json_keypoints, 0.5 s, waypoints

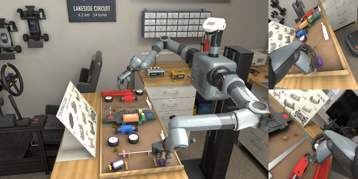R 605 -191 134, 0 0 -100, 98 21 0, 29, tips 17 15 123, 26 77 124, 6 44 75, -13 41 67. L 458 450 40, 1 0 -100, -41 91 0, 21, tips 17 -19 124, 26 -71 125, 6 -43 75, -13 -40 67. Base. Camera 670 1166 737, -10 -91 -41, -99 10 1
{"right": {"points": [605.1, -191.6, 254.1, 580.9, -196.4, 134.1, 628.9, -185.9, 134.0], "thumb": [17.3, 14.8, 123.4], "index": [26.3, 76.9, 124.5], "middle": [5.6, 43.9, 74.9], "ring": [-13.1, 40.5, 66.8]}, "left": {"points": [457.0, 450.2, 160.3, 449.6, 469.1, 40.2, 466.3, 431.3, 40.3], "thumb": [17.1, -19.3, 123.6], "index": [25.7, -71.1, 124.9], "middle": [5.6, -43.3, 74.5], "ring": [-13.1, -40.2, 66.9]}, "base": [0.0, 0.0, 0.000]}

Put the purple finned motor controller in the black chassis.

{"right": {"points": [605.1, -191.9, 254.0, 580.8, -196.7, 134.0, 629.0, -186.1, 134.0], "thumb": [17.3, 14.5, 123.4], "index": [26.1, 77.0, 124.4], "middle": [5.6, 43.3, 74.6], "ring": [-13.2, 40.5, 66.9]}, "left": {"points": [457.2, 450.4, 145.3, 449.6, 470.0, 25.3, 467.0, 430.7, 25.4], "thumb": [17.1, -18.4, 123.6], "index": [25.7, -74.1, 124.9], "middle": [5.6, -43.9, 75.5], "ring": [-13.1, -40.2, 67.7]}}
